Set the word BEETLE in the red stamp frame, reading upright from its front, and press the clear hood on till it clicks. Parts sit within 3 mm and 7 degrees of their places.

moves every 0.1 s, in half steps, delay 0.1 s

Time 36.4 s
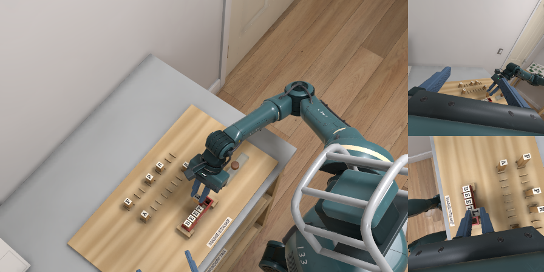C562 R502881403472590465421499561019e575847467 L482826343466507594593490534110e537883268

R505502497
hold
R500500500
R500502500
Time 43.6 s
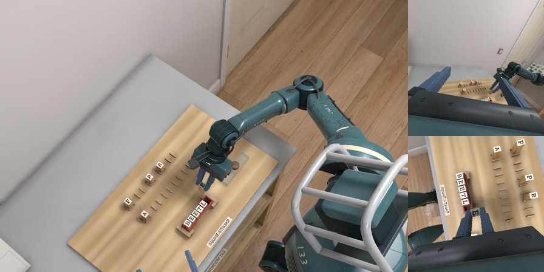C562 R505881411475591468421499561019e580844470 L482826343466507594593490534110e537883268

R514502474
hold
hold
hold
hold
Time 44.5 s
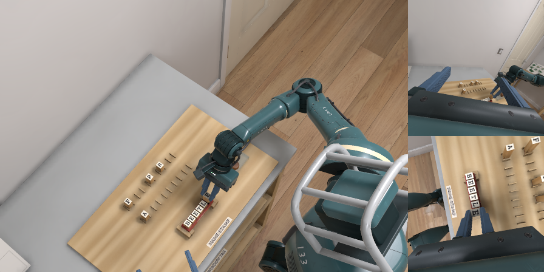C562 R508884406475591467421500561019e580846469 L482826343466507594593490534110e537883268

R500520502
R500514500
R500508500
hold
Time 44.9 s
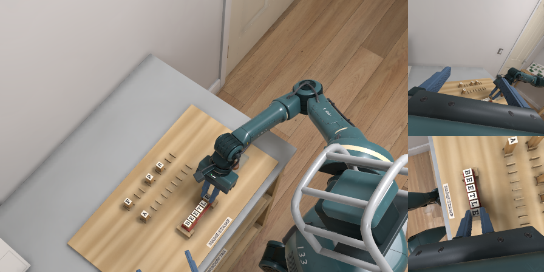C562 R508888406475591468421500561019e581848469 L482826343466507594593490534110e537883268

hold
R500510500
R502520500
R502516500
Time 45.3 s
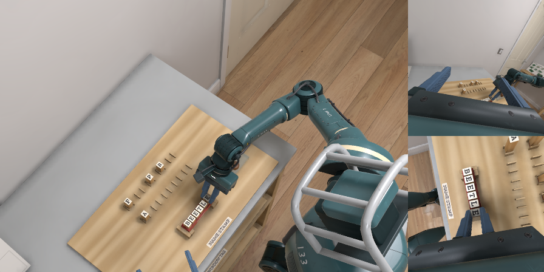C562 R508890406475591468421500561019e581848468 L482826343466507594593490534110e537883268

R500508500500500500514
hold
R500502500
hold
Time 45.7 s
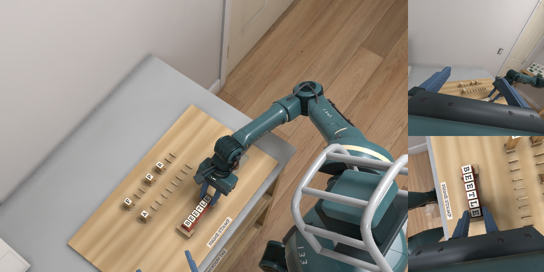C562 R508892406475591467421500561033e582849468 L482826343466507594593490534110e537883268

hold
hold
R500474500
R503450505500500500513
R519456526
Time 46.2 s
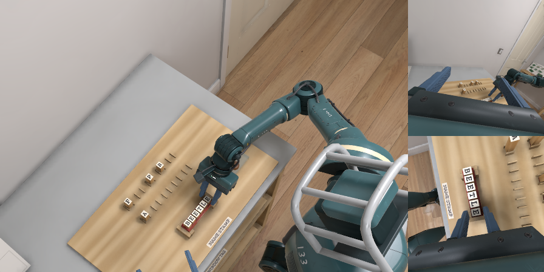C562 R508888406475591467421500561034e581848468 L482826343466507594593490534110e537883268

R538478552501500498500
R551490570
R554496575501498498500
R554500575503498497500
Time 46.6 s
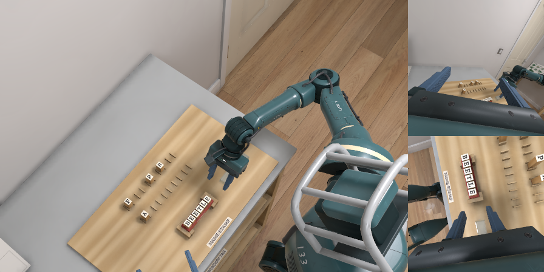C562 R517883418476592468421500561046e592841474 L482826343466507594593490534110e537883268

R553504569
R541506556
R528506538
R516504521
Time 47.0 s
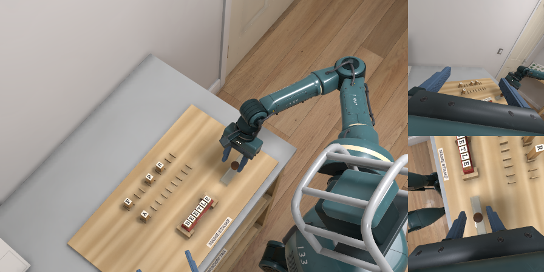C562 R527884432477592470420500560046e608830477 L482826343466507594593490534110e537883268

R506500507501500498500
hold
hold
R502528500500502500496
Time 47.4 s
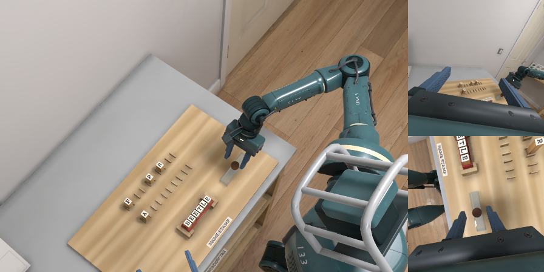C562 R529884434478593470420500560046e611828477 L482826343466507594593490534110e537883268

R502552500500502500491
R502550500
R500536500
R502520500
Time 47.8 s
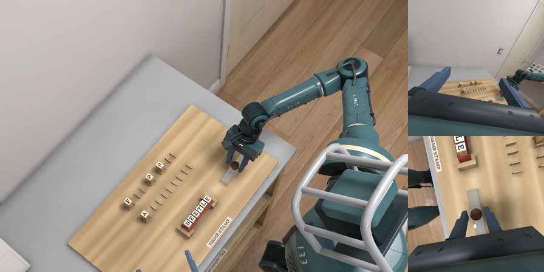C562 R529893434478593470421500561037e610831477 L482826343466507594593490534110e537883268

hold
R500500500
R500500500500500500463
hold
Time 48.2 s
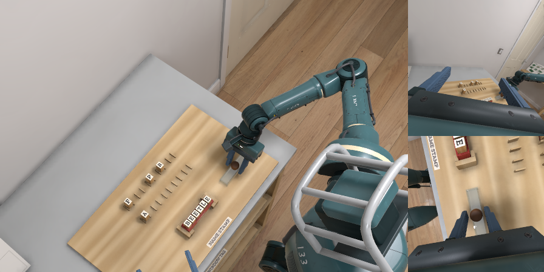C562 R529895433477593470421500561037e610832476 L482826343466507594593490534110e537883268

R500500500
hold
hold
hold
R498474500
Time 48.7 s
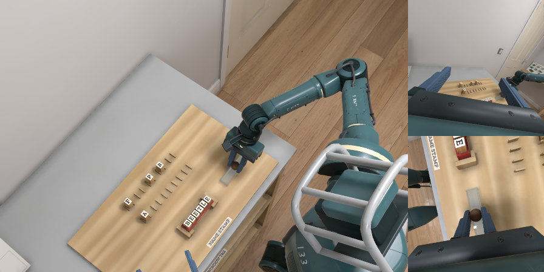C562 R529895433477593470421500561024e610832476 L482826343466507594593490534110e537883268

R498448499
R494436491
R482438480
R466460455
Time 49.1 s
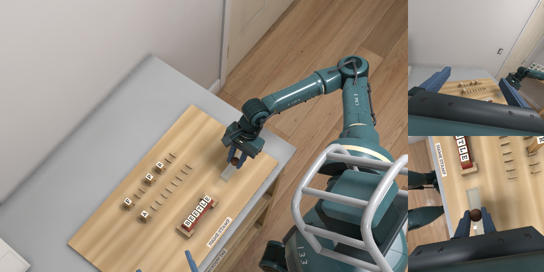C562 R528884432477593470421500561024e610829477 L482826343466507594593490534110e537883268

R450484434
R444496427
R444500427
R444502426
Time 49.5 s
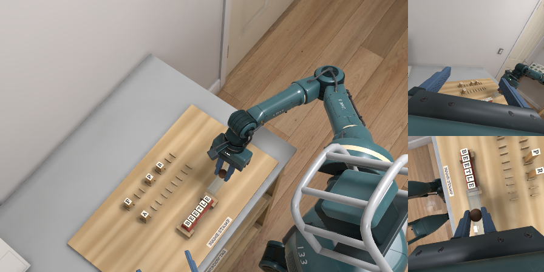C562 R517880418478593470421501561024e595839475 L482826343466507594593490534110e537883268

R444502427
R447504429500500502500
R450506434
R462504448
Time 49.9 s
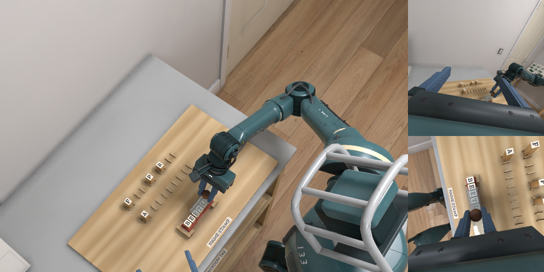C562 R505881402478593470421500561024e575847467 L482826343466507594593490534110e537883268

R472502464
R487502481
hold
R500500500
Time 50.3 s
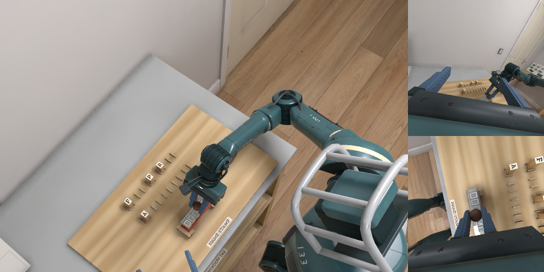C562 R500882396477593470421500561024e566850461 L482826343466507594593490534110e537883268

hold
hold
R500504500502498500500
R500510500
R500514500500500500500
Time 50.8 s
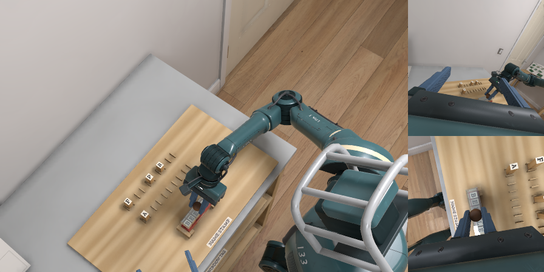C562 R500882396478593470420500560024e566850461 L482826343466507594593490534110e537883268

R502516500
R502514501
hold
hold
R500500502
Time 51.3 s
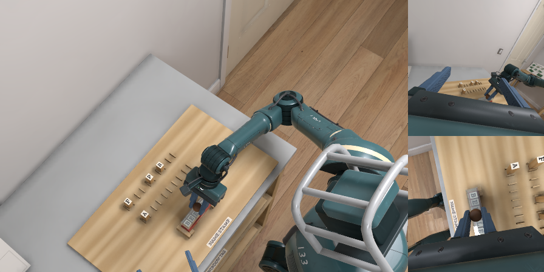C562 R500883395477592470420500561024e566850461 L482826342466507594593490534110e537883268

R500490502
R500488500
hold
hold
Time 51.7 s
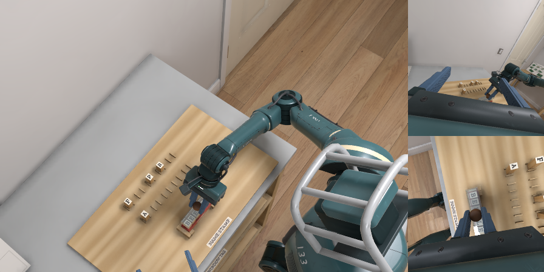C562 R500882396478593470420500561024e566850461 L482826343466507594593490534110e537883268

hold
R500504500
R500510500
R500514500
R502516500
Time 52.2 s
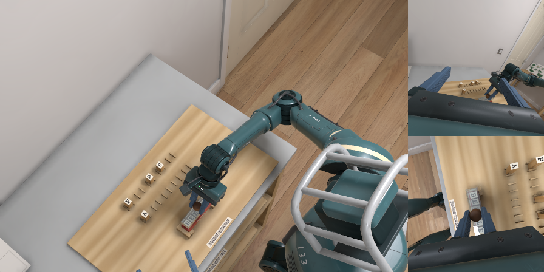C562 R500883396478593470420500561024e566850461 L482826343466507594593490534110e537883268

R502510500
hold
hold
R500508500
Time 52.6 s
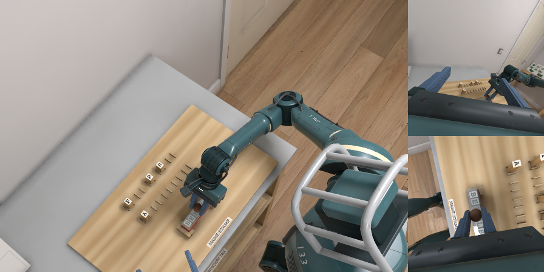C562 R500885395478593470420500561024e567851461 L482826343466507594593490534110e537883268

R500516500
R500520500
R500520500
R500526500
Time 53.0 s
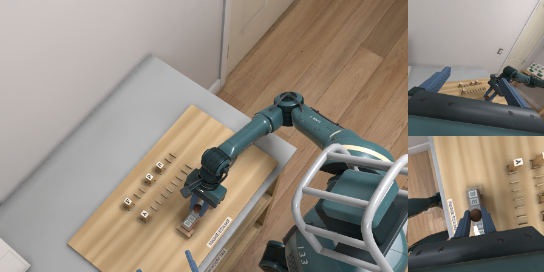C562 R500887396477593470420500560024e567851461 L482826343466507594593490534110e537883268

R500532500
R500532500
hold
hold
hold
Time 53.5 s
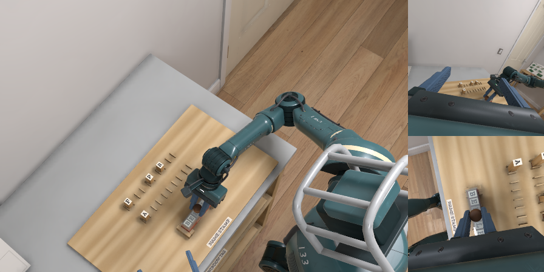C562 R500887396476592470420499561024e568852461 L482826342466507594593490534110e537883268

R500518498
R500508498
R500498498
R500492498
R500490498
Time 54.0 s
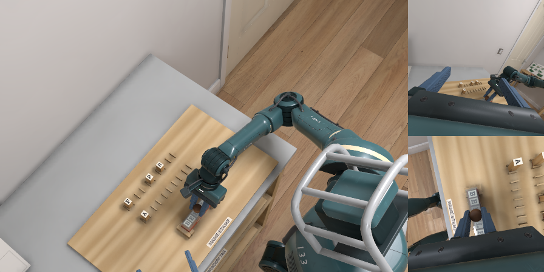C562 R500887396477593470420500561024e567852461 L482826343466507594593490534110e537883268

hold
hold
hold
R500504500
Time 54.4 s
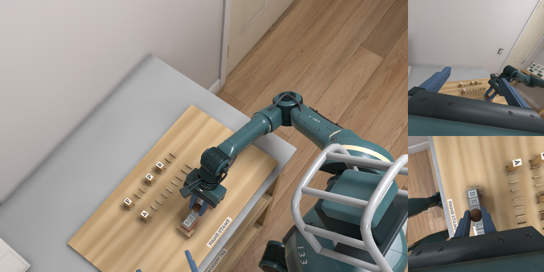C562 R500886396478593471420500561024e567851461 L482826343466507594593490534110e537883268

R500510500498500500531
hold
R502504500500500500500
hold
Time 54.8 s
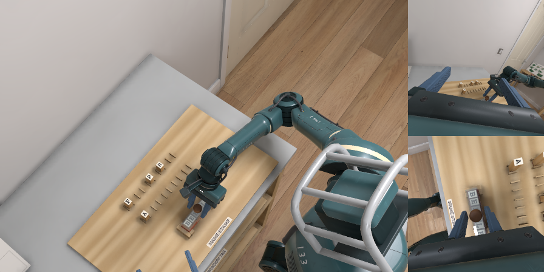C562 R500887396477593470420500561043e567851461 L482826343466507594593490534110e537883268

R500500500
hold
R500496500500500500505
R500472500
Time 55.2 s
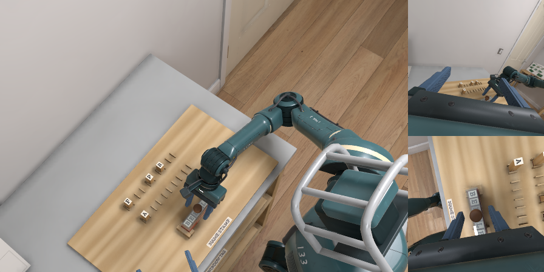C562 R500887396478593470420500561055e567851461 L482826343466507594593490534110e537883268

R500444502500500500512
R508428508498500500500
R519422518497500503500
R538430536495500503500
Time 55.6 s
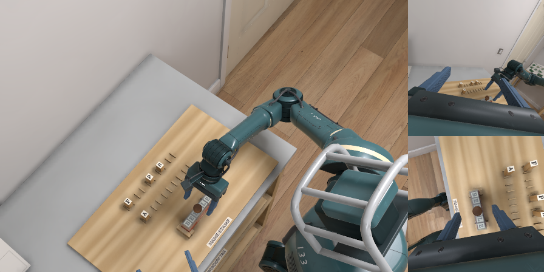C562 R502874397477592469420500560070e566847462 L482826343466507594593490534110e537883268

R553442546493500504500
R558450551495500503500
R556454548495500503500
R545466538
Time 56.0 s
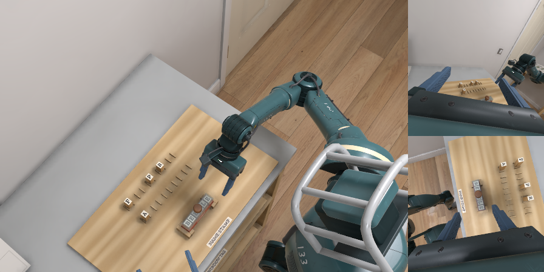C562 R513861407473590466420500561070e578840471 L482826343466507594593490534110e537883268

R532476529496500501500
R516488514
hold
hold
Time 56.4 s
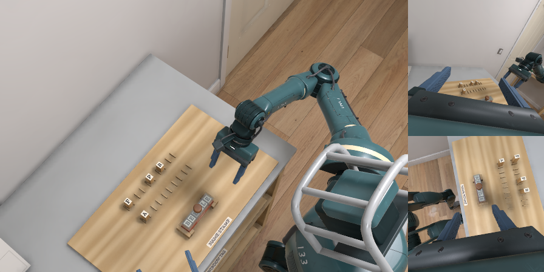C562 R519857412472589464420500561070e589836475 L482826343466507594593490534110e537883268

hold
hold
hold
hold
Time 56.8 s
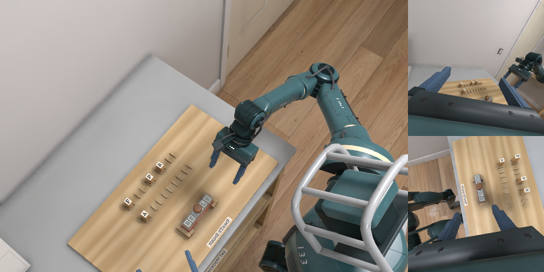C562 R519857412473589464420500561070e589836475 L482826343466507594593490534110e537883268

hold
hold
hold
hold
